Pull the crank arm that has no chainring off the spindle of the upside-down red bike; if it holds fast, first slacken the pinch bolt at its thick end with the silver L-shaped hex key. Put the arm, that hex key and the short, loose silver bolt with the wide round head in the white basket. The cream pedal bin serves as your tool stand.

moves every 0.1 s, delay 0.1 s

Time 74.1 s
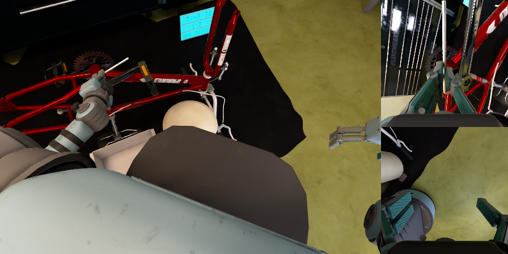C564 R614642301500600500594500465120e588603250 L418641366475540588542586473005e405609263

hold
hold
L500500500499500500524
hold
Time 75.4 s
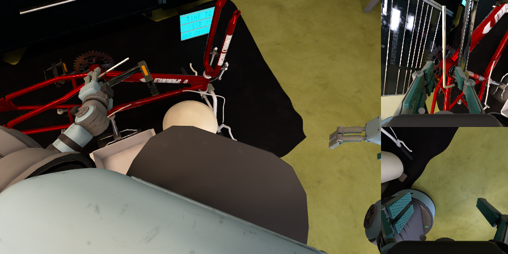C564 R614642301500600500593500465120e588603250 L419639361475542587544585472048e403608260

L500499514482487478500
L502497514478485475518
L503493512476484474500
L504491509476484475518
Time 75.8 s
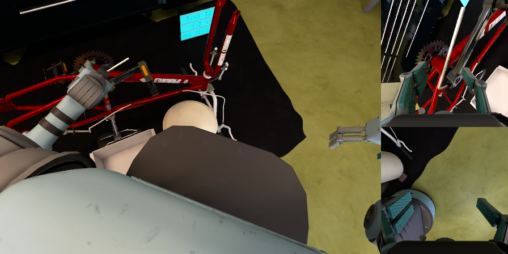C564 R614642301500600500594500465120e588603250 L420638366478571567575556465082e399601281

L503491508476484475500
L503492507478484474517
L502492506479484474500
L501495507480483474516
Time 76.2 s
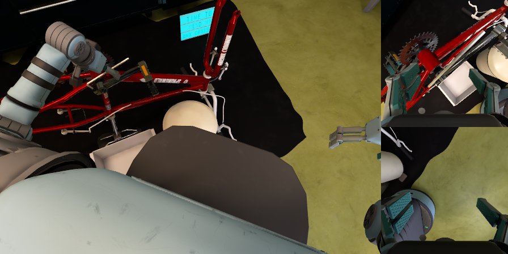C564 R614642301500600500594500465120e588603250 L421635369494592538594518472102e400595294

L501499509482482474500
L503507509487484478506
L505516507493489486500
L506521505497495494500
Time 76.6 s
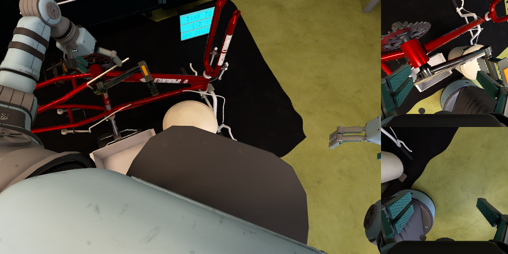C564 R614642301500600500594500465120e588603250 L422636373527595514596473499120e406590306

L505519504
L503513502
hold
hold
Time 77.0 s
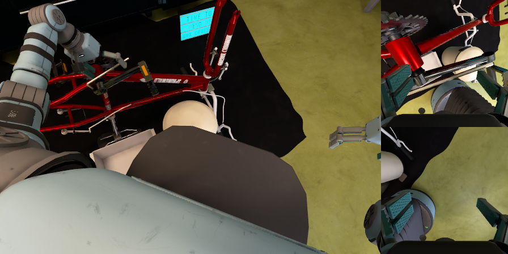C564 R614642301500600500594500465120e588603250 L424642374530595512595470502120e409591307

hold
L500504501497490499500
L501507502494481498500
L500505504494480497500
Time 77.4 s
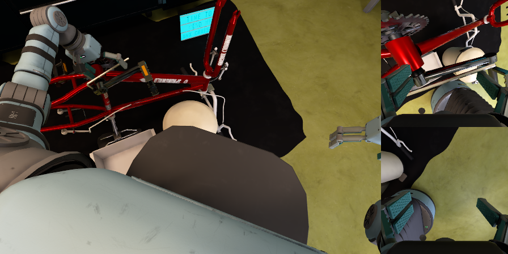C564 R614642301500600500594500465120e588603250 L424643375529595513595470507120e409592307

L498503505494479497500
L494503509492470496500
R500500500 L490504514489461494500
L488504515488458494500
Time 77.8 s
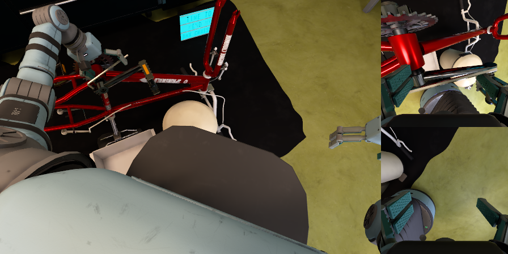C564 R614642301500600500594500465120e588603250 L423644377528595512592469524120e412591310

L488504513490462495500
L488504512492466496500
L488504511492468496500
L492504508494473497500
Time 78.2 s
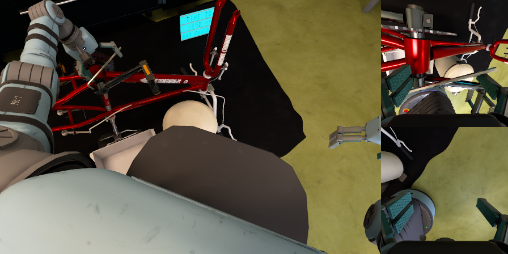C564 R614642301500600500594500465120e588603250 L419645382529595512579469553120e415585317

L496503505496479498500
L500502502499490500500
L501502500501499500500
L500499501503505501500
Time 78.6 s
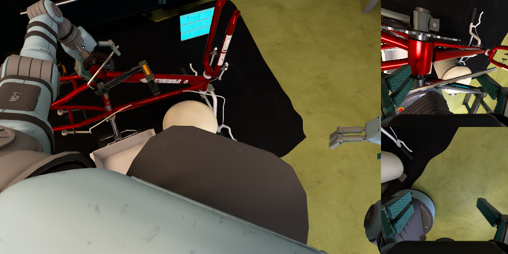C564 R614642301500600500594500465120e588603250 L419645382529595512580469552120e415585317

L498496501504509501500
L498496500502506501500
R500500500
R500500499 L501499500
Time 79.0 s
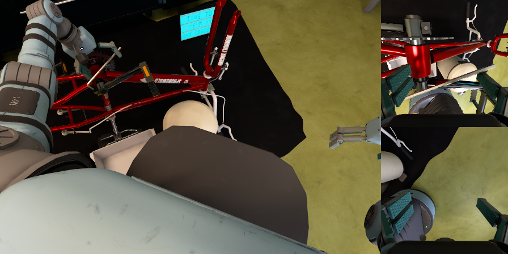C564 R614642301500600500593500464120e588603250 L419644382528595513587469539120e415586315

hold
hold
L495498493503509501460
L491497486505519504460
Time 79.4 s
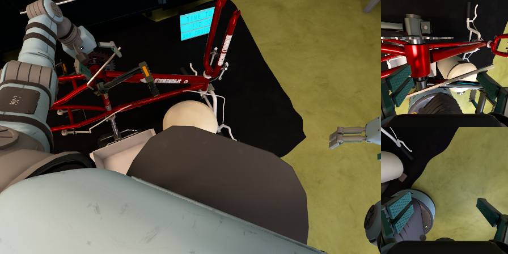C564 R614642301500600500593500464120e588603250 L419644382529595513586469540119e413586314

L489497484508530505460
L490498486510537505460
L493500489512542505460
L496500492512544506460
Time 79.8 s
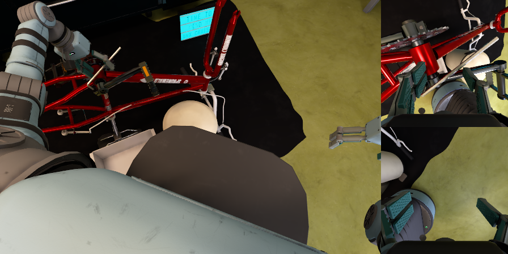C564 R614642301500600500594500465120e588603250 L415643376527595513596472501065e408588309

L497500493512545506464
L498500494511542506466
L499500496508527503500
L499500499503509501500
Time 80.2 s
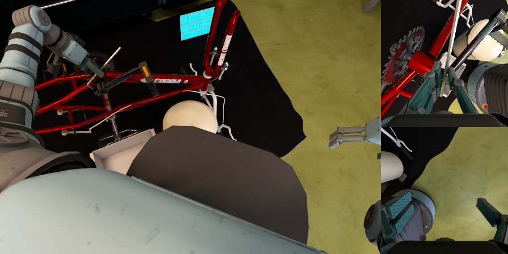C564 R614642301500600500594500465120e588603250 L413643373527595513574488434006e404588306

hold
hold
hold
L499497499499500500500
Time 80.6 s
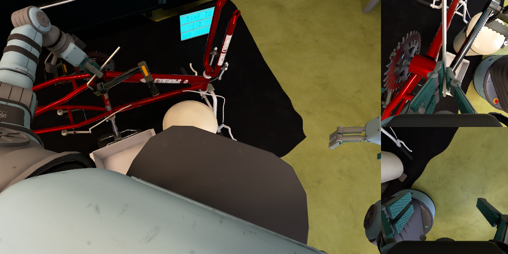C564 R614642301500600500594500465120e588603250 L413643373528595513572488432004e404588306

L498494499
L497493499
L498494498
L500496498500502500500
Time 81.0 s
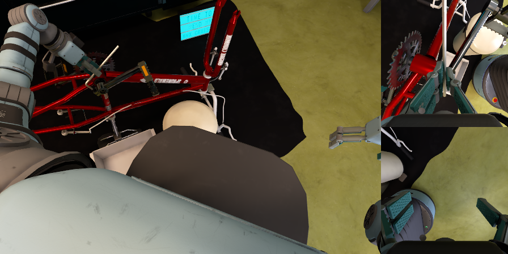C564 R614642301500600500594500465120e588603250 L413641373528595512572488432004e403587306

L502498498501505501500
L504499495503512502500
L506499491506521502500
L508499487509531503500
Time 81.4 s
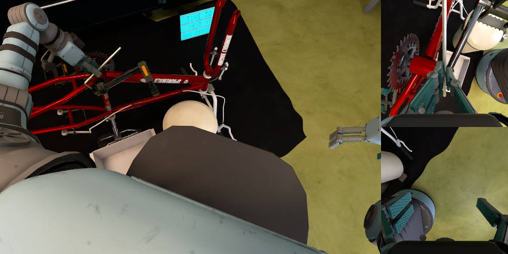C564 R614642301500600500593500465120e588603250 L414640371527595512560493420006e401588303

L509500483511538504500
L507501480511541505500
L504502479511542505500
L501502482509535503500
